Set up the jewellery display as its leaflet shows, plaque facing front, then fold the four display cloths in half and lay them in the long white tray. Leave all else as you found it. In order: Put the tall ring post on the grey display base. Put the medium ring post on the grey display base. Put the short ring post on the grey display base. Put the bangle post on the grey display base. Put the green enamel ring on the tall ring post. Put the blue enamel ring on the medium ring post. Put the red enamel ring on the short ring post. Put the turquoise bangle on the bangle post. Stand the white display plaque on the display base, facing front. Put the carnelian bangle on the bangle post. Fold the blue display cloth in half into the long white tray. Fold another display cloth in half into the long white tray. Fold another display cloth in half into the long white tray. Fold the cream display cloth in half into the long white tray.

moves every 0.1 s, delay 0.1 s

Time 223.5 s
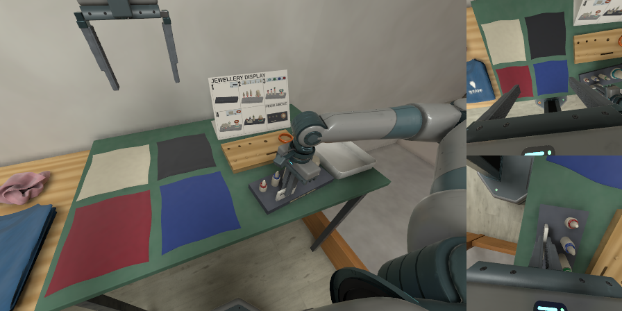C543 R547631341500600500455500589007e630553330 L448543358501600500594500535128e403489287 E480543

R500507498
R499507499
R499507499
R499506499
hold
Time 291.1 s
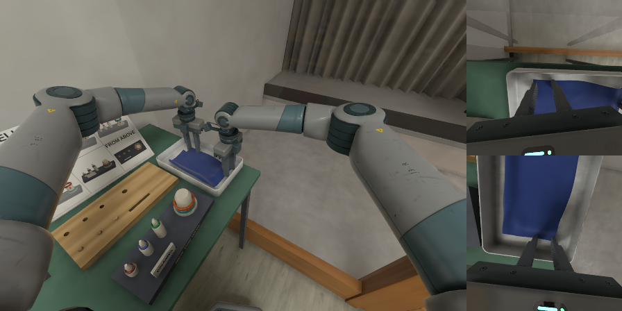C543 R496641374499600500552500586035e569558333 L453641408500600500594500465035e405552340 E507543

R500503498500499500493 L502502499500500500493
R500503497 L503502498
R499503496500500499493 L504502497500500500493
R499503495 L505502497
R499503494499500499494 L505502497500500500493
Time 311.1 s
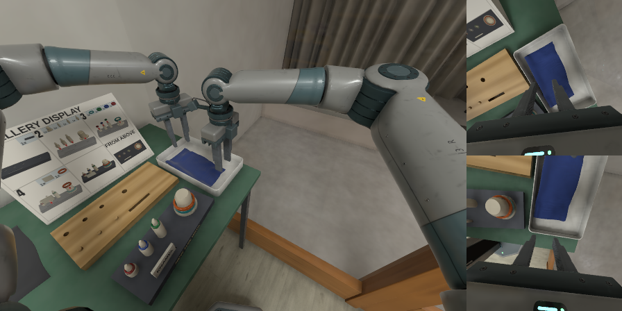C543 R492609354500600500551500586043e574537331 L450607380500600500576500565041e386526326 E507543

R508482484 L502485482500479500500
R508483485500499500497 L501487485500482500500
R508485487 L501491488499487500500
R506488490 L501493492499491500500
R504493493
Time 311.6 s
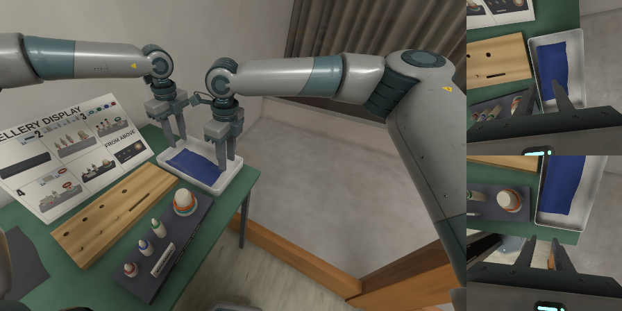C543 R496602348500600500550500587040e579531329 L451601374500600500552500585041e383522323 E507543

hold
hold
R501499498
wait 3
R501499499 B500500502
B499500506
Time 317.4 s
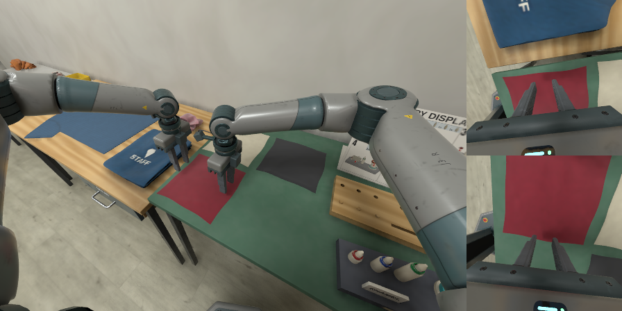C543 R495633347500600499548501588040e577550331 L449633372500600500549500587041e382537327 E507543

hold
R501499499501500500500
hold
hold
hold
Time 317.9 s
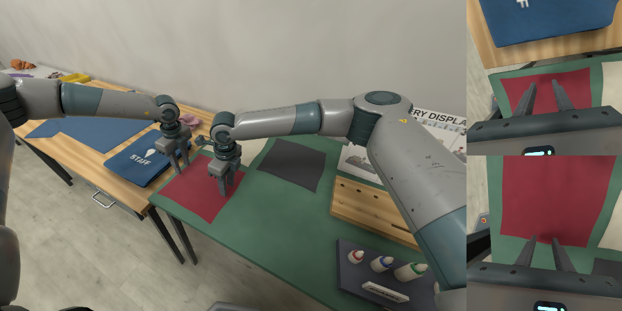C543 R495634346500600500548500588040e577551332 L449634372500600500549500587041e382538327 E507543

hold
R500499499 L500499498
L499499498
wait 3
R501503499 L501502499
R501507499 L501506499
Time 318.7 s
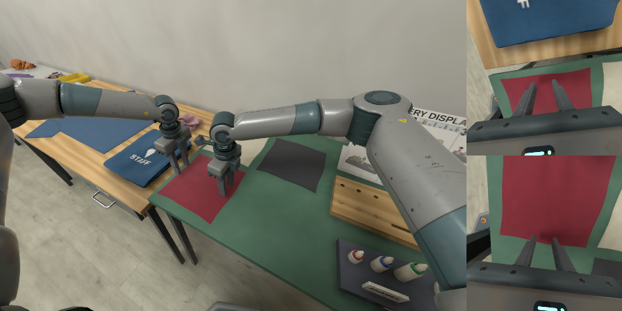C543 R494634346500600500548500588040e577551332 L448634372500600500549500587041e382538327 E507543

R501511500 L501510500
R501513500 L501512500
R501513500 L501513500
R502512499 L501512499
R501508500 L501509499
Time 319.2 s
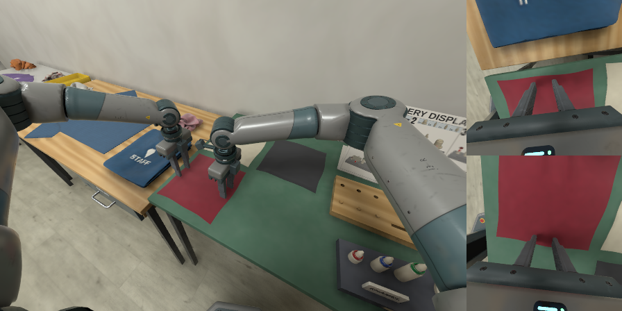C543 R495639347500600500548500588040e576554332 L448639372500600500549500587041e382540327 E507543

R501505499 L501505499
R501503499 L501502499
R501503499 L501502499
R501502499 L501502499
R501503499 L501502499
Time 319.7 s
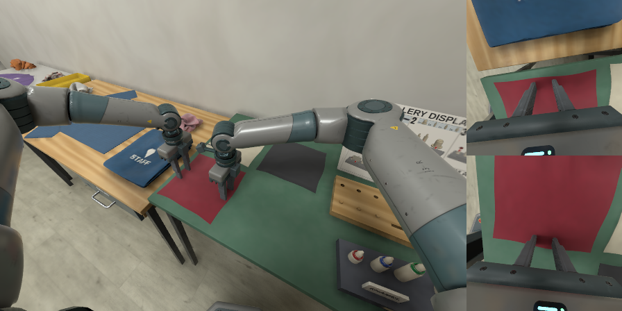C543 R495642347500600500548500588040e576556332 L448642372500600500549500587041e383542328 E507543

L501502499500500500497
L501502499500500500509
hold
hold
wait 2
R501503499500500500493 L501502499500500500493
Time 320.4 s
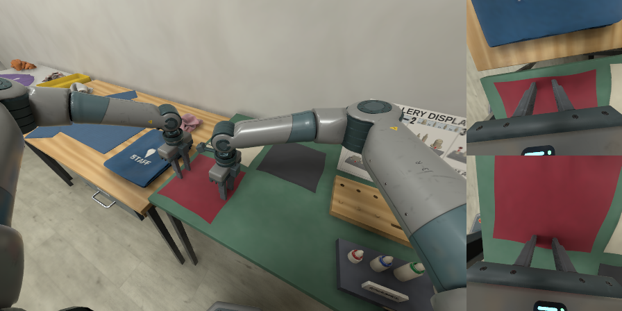C543 R495642347500600500548500588040e576556332 L448642372500600500548500587040e383542329 E507543

hold
hold
hold
R501503499500500500494 L501502499500500500495
hold
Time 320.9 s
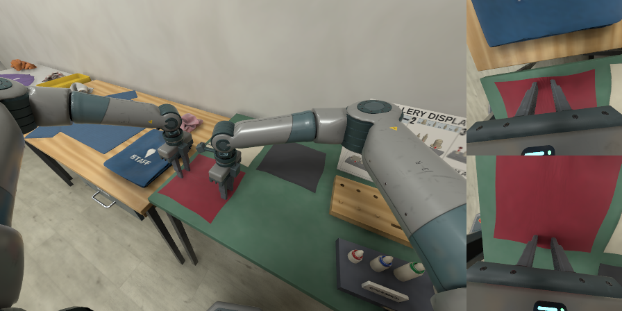C543 R495642347500600500548500588029e576556332 L448642373500600500548500587029e383542329 E507543

hold
hold
hold
R501499499 L501499499
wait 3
R501500499500500500503
L501500499
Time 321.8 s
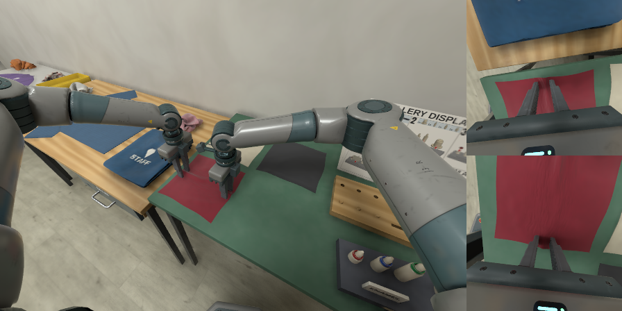C543 R495641347500600500548500588028e576556332 L449642372500600500548500588029e383542328 E507543

R501501499500500500496 L501501499
R500502499 L501502499
hold
R500502499500500500493 L501502499500500500493
hold
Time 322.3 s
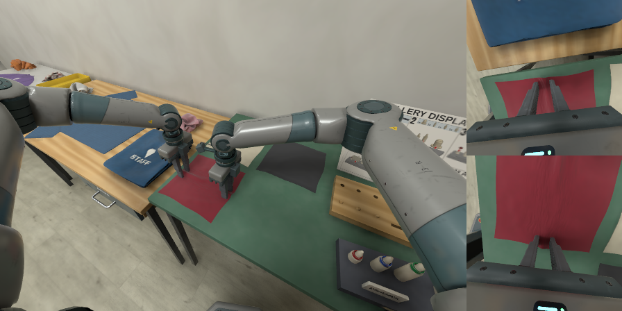C543 R495642347500600500548500588027e576556332 L448642372500600500548500588029e383542329 E507543

hold
hold
R501502499500500500493 L500502499500500500493
hold
R501502499500500500495 L500502499500500500494
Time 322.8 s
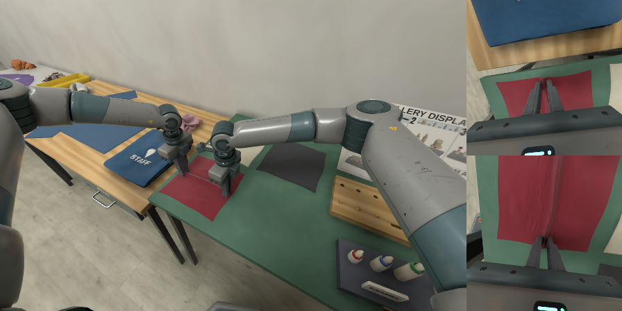C543 R495642347500600500548500588014e576556332 L449642373500600500548500588016e383542329 E507543

hold
R501502499500500500497 L500502498500500500497
hold
R501502500501500500497 L500502499500500501497
hold
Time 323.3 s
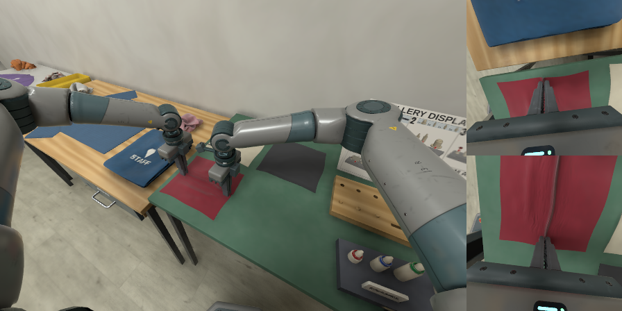C543 R494642347500600500548500588003e576556332 L449642373500600501548499588004e383542328 E507543

hold
R501502500500500501504
hold
L500502499500500500504
hold
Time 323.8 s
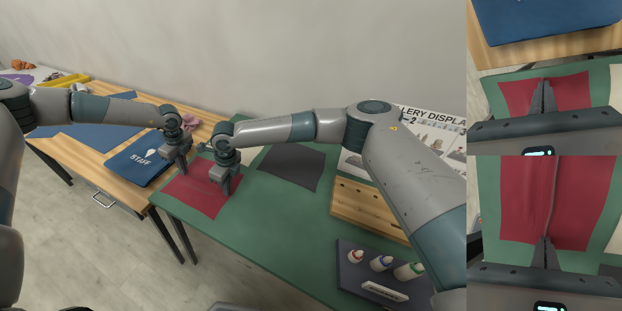C543 R494642347500600500548500588003e576556332 L449642373500600501548500588003e383542329 E507543

hold
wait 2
R501496500 L500496499
R501490499 L500490498
R501478499 L500478499
R501468498 L501467498
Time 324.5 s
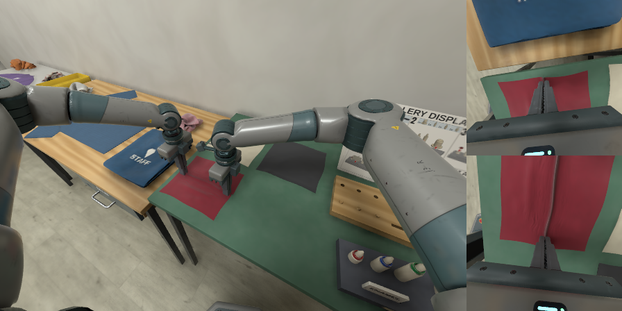C543 R495639347500600500548500588003e577554331 L448639372500600500548500588003e383541327 E507543

R501461498 L501460498
R501460498 L501459498
R501460499e499475498 L501459499e500480496
R501460499 L500460499e501480496
R501460499 L501460499e502480496
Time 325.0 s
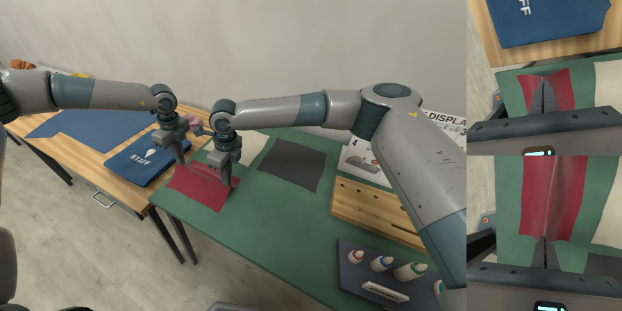C543 R495622347500600500548500588003e578544331 L449623372500600501548499588003e381532325 E507543

R501460499 L501460498
R501460499 L501459498
R501460499 L501459499
R501460498 L500460499
R501460498 L501460499
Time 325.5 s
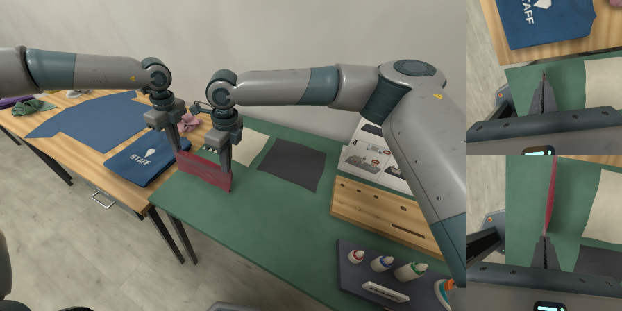C543 R495605347500600500548500588003e578534329 L449605372500600501548499588003e380525322 E507543

R501460499 L501460499e504482496
R501460499 L501460498e505481496
R501460499 L501460498
R501460498500500499500 L501460499
R501461498e496477494 L500459499
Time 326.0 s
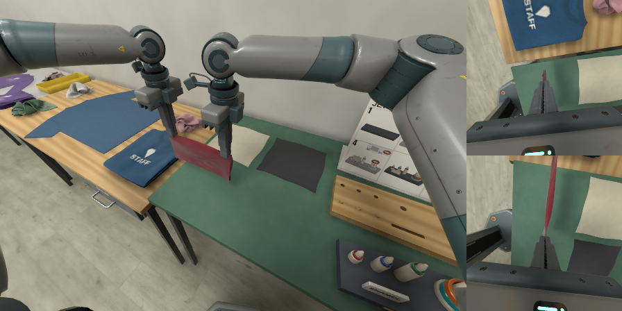C543 R495590347500600500548500588003e578526328 L449590372500600501548500588003e381518320 E507543

R501462498 L500461499
R501468499 L501467498
R501476499 L501476498
R502487499 L501487499
hold
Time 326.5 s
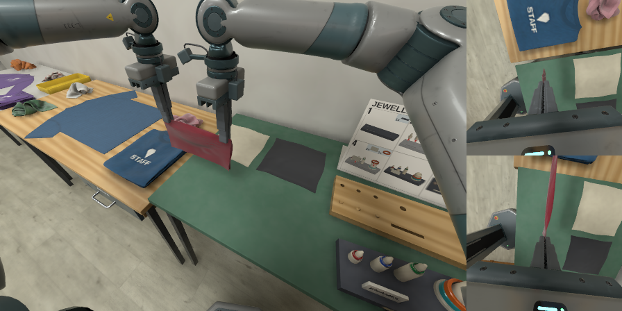C543 R495576347500600500548500588003e576518326 L448576372500600501548500588003e382513318 E507543

hold
hold
R501499498 L501499498
hold
hold
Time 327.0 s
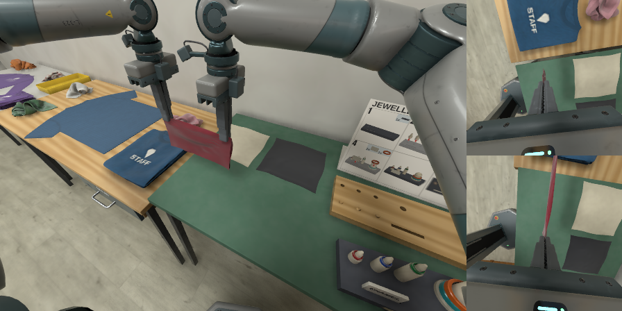C543 R495576347500600500548500588003e576517325 L448576372500600500548500588003e382512318 E507543

hold
R502499498 L502499499
hold
hold
hold
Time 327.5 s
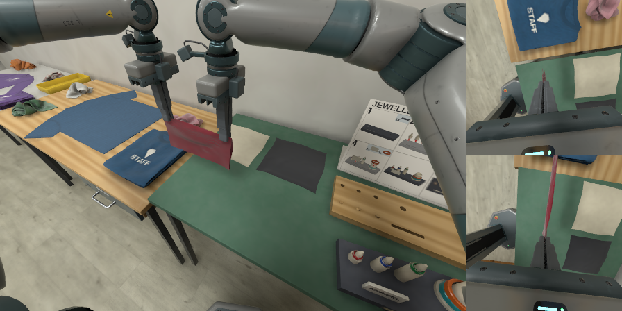C543 R495576347500600500548500588003e577517325 L449576372500600500548500588003e383512318 E507543

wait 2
B500500498
B500500493
B501500486
B501500478
B502501470
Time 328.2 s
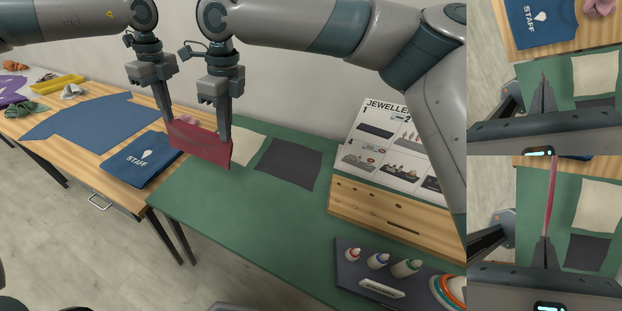C543 R495576347501600500548500588003e576517326 L449576372500600501548499588003e382512317 E507543

B502501462
B503501455
B503500448
B503501442
B503501436
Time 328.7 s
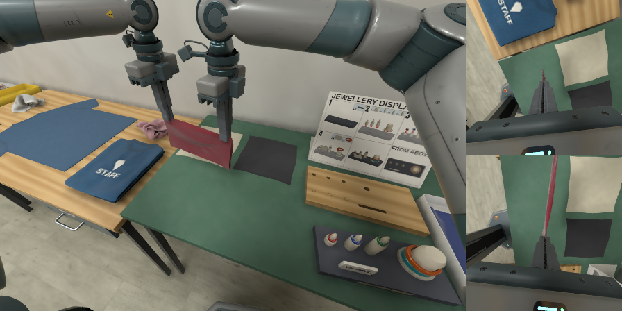C543 R495576347500600500548500588003e575517326 L449576372500600500548500588003e381512315 E507543

B504501431
B504501426
B505501421
B505501418
B505501415
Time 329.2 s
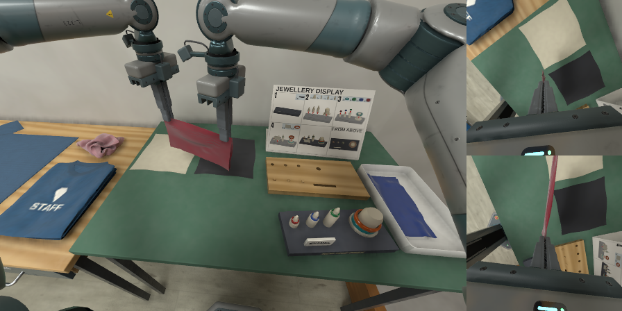C543 R495576347500600500548500588003e577517325 L449576372500600500548500588003e383512318 E507543

B504501413
R501499498 B505501411
B505501411
B505501412
B505501412
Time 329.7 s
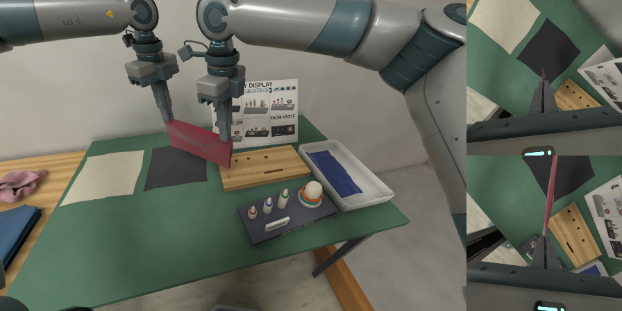C543 R495576347500600500548500588003e573517327 L449576372500600500548500588003e380512314 E507543

B505501413
B504501415
B504501419
B504501423
B504501427
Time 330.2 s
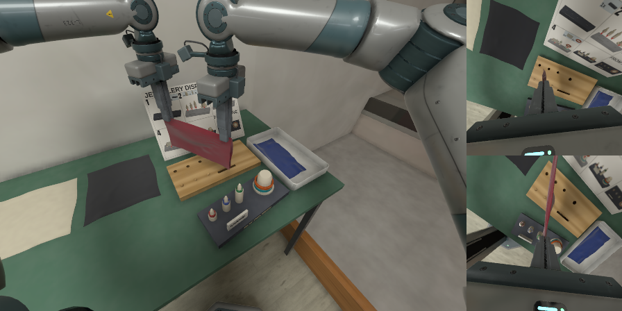C543 R495576347500600500548500588003e576517325 L449576372500600500548500588003e382512318 E507543

B504501431
B504501436
B503501443
B502501449
B502501456
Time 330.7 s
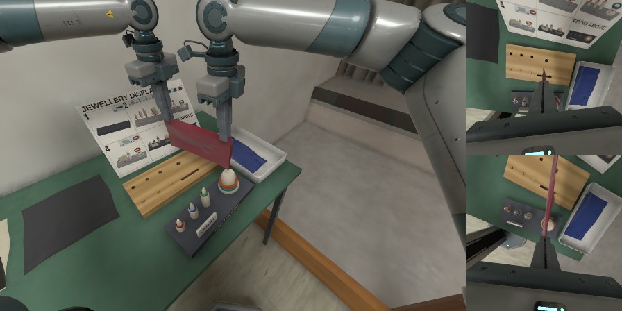C543 R495576347500600500548500588003e574517326 L449576372500600500548500588003e381512316 E507543

B502501463
B502501471
B501500479
B501500487
B501500494
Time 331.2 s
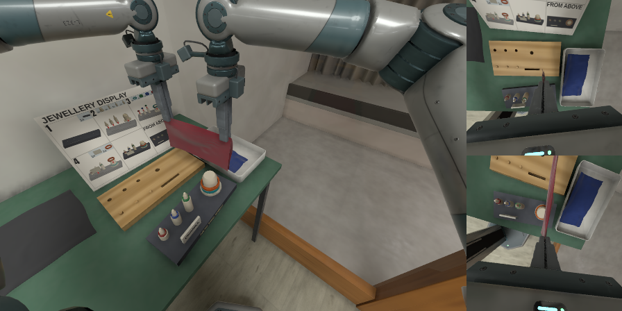C543 R495576347500600500548500588003e576517325 L449576372500600500548500588003e382512317 E507543

hold
hold
hold
hold
hold
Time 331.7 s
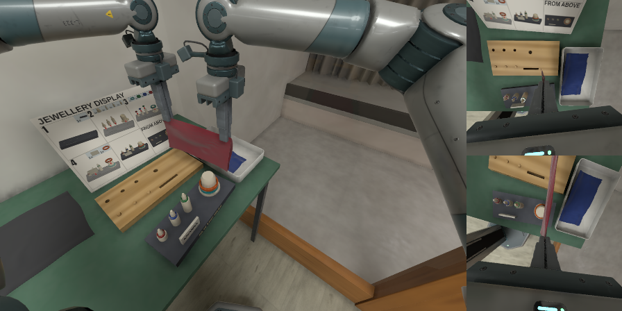C543 R495576347500600500548500588003e577517325 L449576372500600500548500588003e383512318 E507543

hold
hold
hold
hold
hold
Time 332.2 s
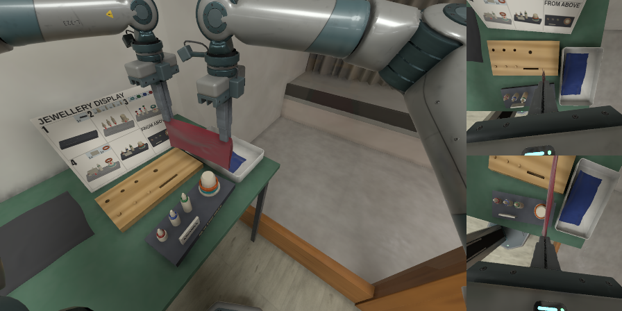C543 R495576347500600500548500588003e577517325 L449576372500600500548500588003e383512318 E507543

hold
hold
hold
hold
R503499503 L503499504
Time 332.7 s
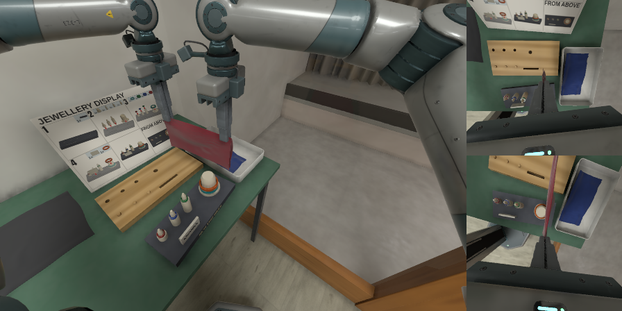C543 R495576347500600500548500588003e577517325 L449576372500600500548500588003e383512318 E507543

R506499509501501499500 L507499510501501499500
R511499519503502498500 L512499522503502499500
R515500527504503497500 L517499532504503498500
R518500534505503497500 L520499538505503497500
R519500536505503497500 L522500541506503497500
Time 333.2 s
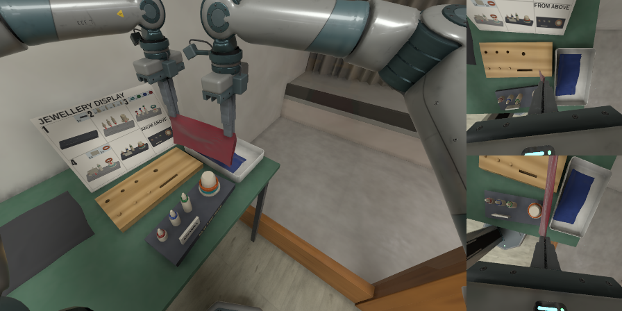C543 R498576354503600503550496586003e577518325 L453576380502600503550497586003e387513321 E507543

R519499537506503497500 L521500542506503497500e526505517
R519499536506504497500 L522500542506504497500e529505518
R519499536506504496500 L522499541506504497500e529506517
R519499536506504496500 L522499541506504497500e530509518
R518499536506503496500 L522499542506503497500e532510518
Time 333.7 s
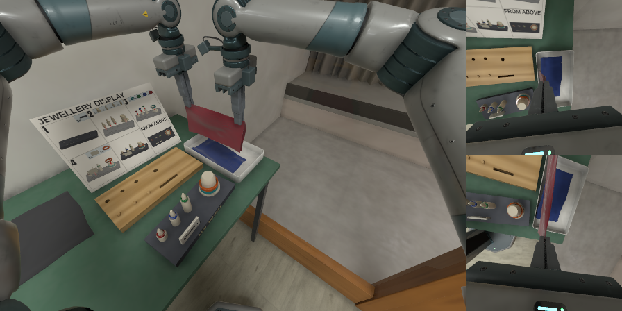C543 R507576372508599510555487583003e576518325 L463576400507599511555487583003e400515330 E507543

R519499537506503497500 L522499542506503497500e533510517
R519500536506503497500 L522499542506503497500e535510516
R519500536505503497500 L522499541506503497500
R518503534505503496500 L521501540506503497500
R516505532505503497500e489505503 L519504537506503497500
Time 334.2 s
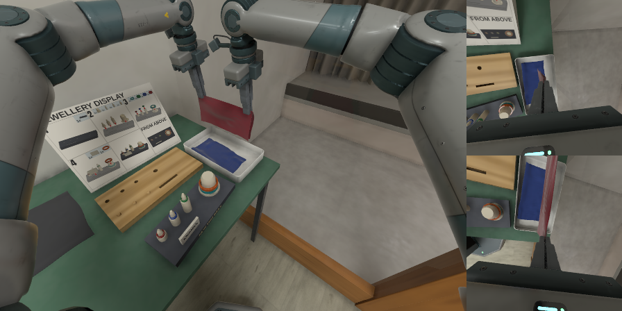C543 R513577387513598516557479579003e574519326 L471577417512598517557479579003e411518336 E507543

R513509527506503497500 L516509531506503497500
R511512521505502497500 L513512524505502497500
R508515515505502497500 L510515518505502497500
R506517512504502497500 L508517515505501497500
R505519510504501497500 L507519512504501498500
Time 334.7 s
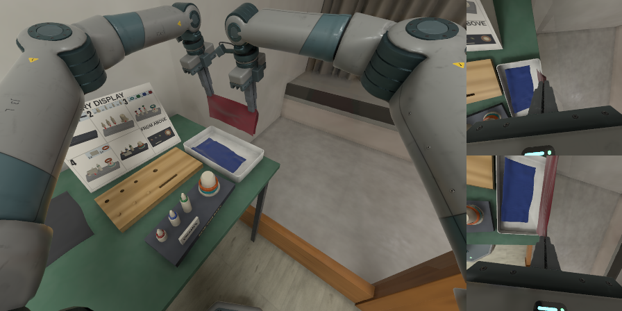C543 R518582397518596522559471576003e571521327 L477581429518596523559471576003e421524340 E507543

R505521509503501497500 L506520510504501498500
R504521507503501498500 L505520508503501498500
R503520505 L504520506503501498500
R502519503 L503519504
R502519501501500500500 L502519502
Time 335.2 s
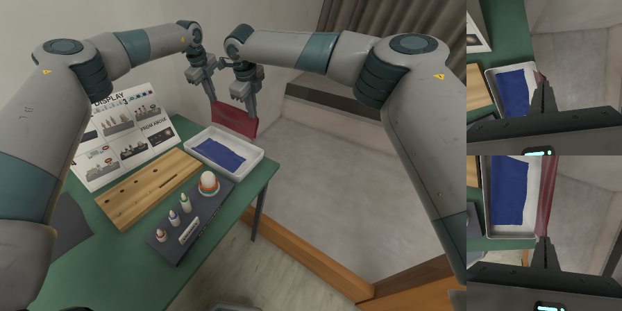C543 R520592401521594526559467573003e571527329 L479591434521594527559466573003e421531342 E507543

R502519500 L502518500
R502519499e499511503 L501518499
R502519499e498510503 L501518498
R501518499 L500519498
R500518498 L500518499
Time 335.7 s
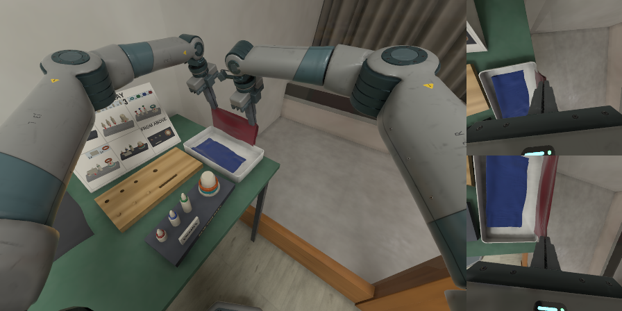C543 R520600402521594526559466573003e571531329 L479599435521594527559466573003e421535342 E507543

R501518498 L500518499
R501517498 L501516499
R501514499 L501513498
R501508498 L500508498
R501503498
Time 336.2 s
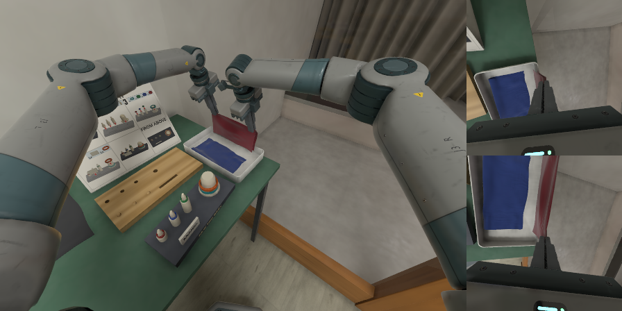C543 R520608402521594526559466573003e572536330 L479607435521594527559466573003e420539343 E507543

L500500498
hold
hold
hold
hold
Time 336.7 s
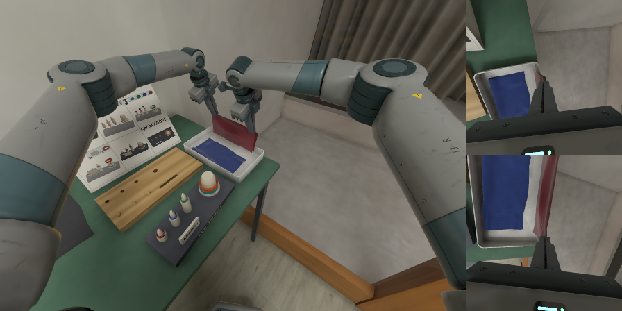C543 R520608402521594526559466573003e572536330 L479608435521594527559466573003e420540343 E507543

hold
hold
R500502498 L500502498
R500506497 L500506497
R498510495 L497510495
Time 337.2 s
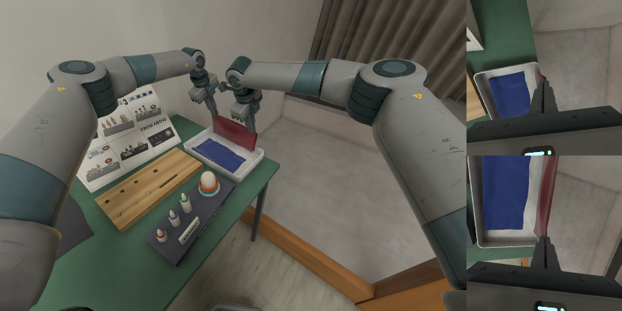C543 R520608402521594526559466573003e572536330 L479608434521594527559466573003e420540343 E507543

R496511492 L495510492500500500500
R494510490 L493510490
R493509488499500500500 L493509488
R493509488 L493509488499500501500
R493510488 L493509488
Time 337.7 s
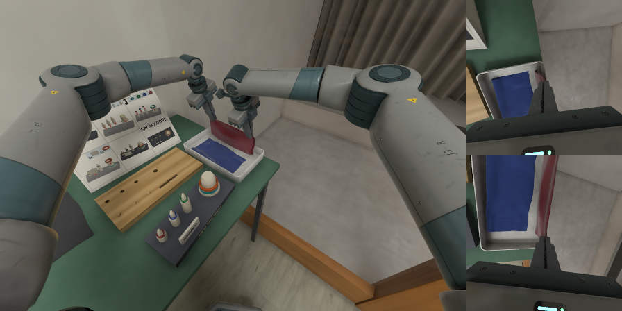C543 R518613399521594526559466573003e572538331 L476613431521594527559466573003e415541342 E507543

R493510488499500501500 L493509489
R493510488 L493509488
R493509488 L493509488499500501500
R492509488499500501500e496504501 L493509488e494502497
R493509488 L492509488
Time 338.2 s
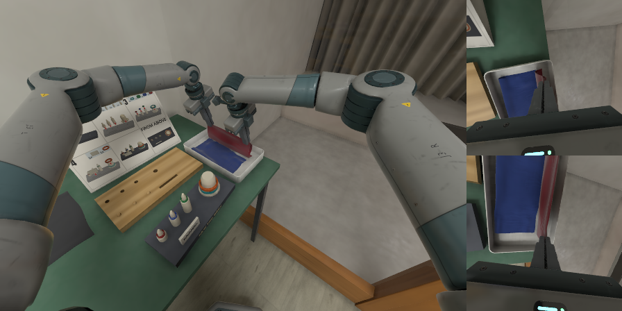C543 R514618394521595525559468574003e571541331 L473618427520595526559467574003e410542341 E507543

R493509488 L492509488
R493509488499500501500 L493508488499500501500
R493509488 L492509488
R493509488 L492509488
R493509488499500501500 L493509488499500501500
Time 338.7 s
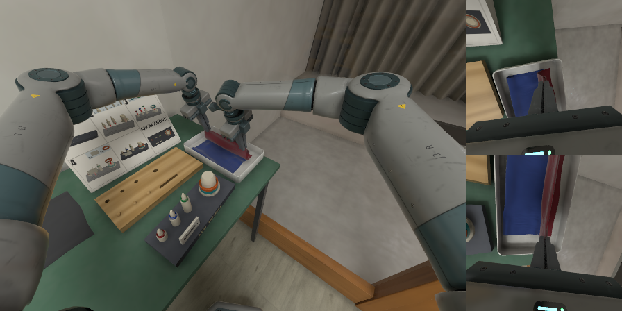C543 R510622389519595524560470574003e570542331 L469622422519595524559469574003e404543339 E507543

R492509488 L493509488
R493509488 L493508488
R493509488499501501500 L493509488499500501500
R493509488 L493509488
R493510489499500501500 L493510488499500501500
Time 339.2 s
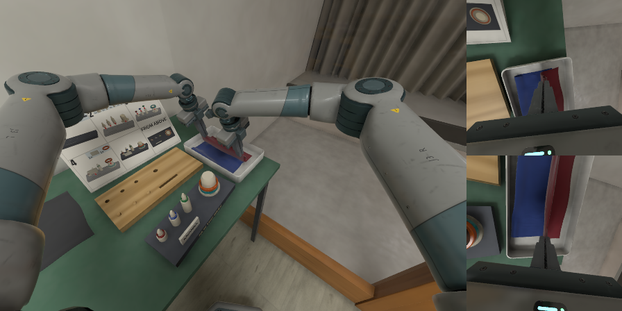C543 R507626385518596522560471574003e570544332 L466626418518596523560471575003e401543338 E507543

R493510489499500501500 L492510488499501501500
R493510489499500501500 L493510488499501501500
R493510488499500501500 L493510489498500501500
R493510488499500501500 L493510489
R493510489499500501500 L493509489499500501500
